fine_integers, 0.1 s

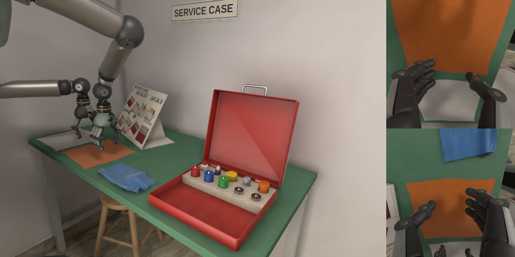R 415 -87 74, 0 0 -100, -100 1 0, 59, tips 0 -39 145, 23 38 146, 0 38 146, -23 38 147. L 417 97 75, 0 1 -100, -100 3 0, 60, tips 0 39 145, 23 -38 146, 0 -38 147, -23 -38 146. Base. Camera -117 -1008 481, 74 60 -31, 64 -77 2
41464,-8655,7439,22035,-22358,54,5905,0,-3916,14471,2303,3776,14637,0,3760,14648,-2303,3751,14661,41650,9677,7533,-21877,22457,96,5991,0,3946,14493,2303,-3838,14640,0,-3815,14675,-2303,-3835,14629,0,0,0

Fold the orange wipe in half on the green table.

41458,-8680,7213,22034,-22359,56,5999,0,-4012,14472,2303,3850,14639,0,3764,14652,-2303,3755,14665,41642,9648,7314,-21882,22462,84,6049,0,4042,14482,2303,-3876,14643,0,-3867,14677,-2303,-3873,14632,0,1,1
